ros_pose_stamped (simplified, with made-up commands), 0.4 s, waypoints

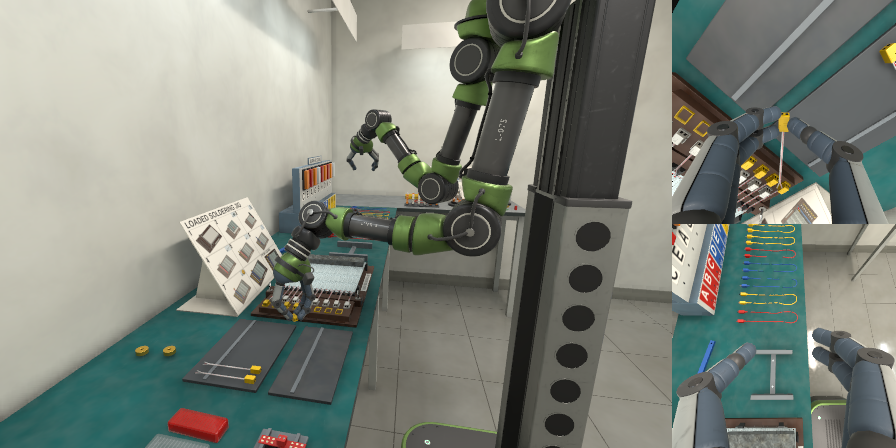R 445 -562 370, -1 -63 -78, -100 -7 7, 62, tips 0 -40 146, 12 39 146, -12 39 147. L 515 173 71, -1 0 -100, 74 68 0, 7, tips 0 12 145, 12 -12 146, -12 -12 146. Base. Camera 258 905 481, 20 -95 -24, -98 -20 0
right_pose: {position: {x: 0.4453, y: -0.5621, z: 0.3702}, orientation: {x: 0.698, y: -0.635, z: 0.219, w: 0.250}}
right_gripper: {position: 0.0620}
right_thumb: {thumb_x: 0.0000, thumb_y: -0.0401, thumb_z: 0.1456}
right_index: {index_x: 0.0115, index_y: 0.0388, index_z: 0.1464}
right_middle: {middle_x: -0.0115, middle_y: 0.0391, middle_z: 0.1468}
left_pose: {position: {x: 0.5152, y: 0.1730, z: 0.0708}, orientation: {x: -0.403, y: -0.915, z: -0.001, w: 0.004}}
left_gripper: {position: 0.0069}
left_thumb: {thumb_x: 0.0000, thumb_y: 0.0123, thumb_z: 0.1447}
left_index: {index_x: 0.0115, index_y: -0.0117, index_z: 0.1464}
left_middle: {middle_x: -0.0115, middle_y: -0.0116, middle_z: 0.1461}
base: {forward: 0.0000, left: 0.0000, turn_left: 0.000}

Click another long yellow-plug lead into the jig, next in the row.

right_pose: {position: {x: 0.4456, y: -0.5617, z: 0.3700}, orientation: {x: 0.697, y: -0.635, z: 0.221, w: 0.250}}
right_gripper: {position: 0.0622}
right_thumb: {thumb_x: 0.0000, thumb_y: -0.0404, thumb_z: 0.1451}
right_index: {index_x: 0.0115, index_y: 0.0392, index_z: 0.1464}
left_pose: {position: {x: 0.4888, y: 0.0855, z: 0.0696}, orientation: {x: -0.674, y: -0.738, z: 0.000, w: 0.001}}
left_gripper: {position: 0.0000}
left_thumb: {thumb_x: 0.0000, thumb_y: 0.0036, thumb_z: 0.1409}
left_index: {index_x: 0.0115, index_y: -0.0042, index_z: 0.1435}
left_middle: {middle_x: -0.0115, middle_y: -0.0043, middle_z: 0.1433}
base: {forward: 0.0007, left: -0.0008, turn_left: 0.000}
